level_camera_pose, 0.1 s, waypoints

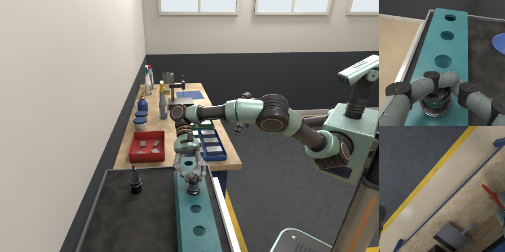R 378 752 1465, 0 100 0, -64 0 -77, 126, tips 0 -75 146, 12 74 147, -12 74 147. L 8 485 604, 15 59 -79, -98 -2 -20, 8, tips 0 16 144, 12 9 138, -12 -28 146. Camera 1594, 0 44 90, 100 0 0
R594688616500600500436500423126t500500500i500500500m500500500 L502621401515559421402498480008t500500500i500500500m500500500

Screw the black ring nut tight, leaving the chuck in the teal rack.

L502628401516560422402500480000t500471484i500503498m500529490
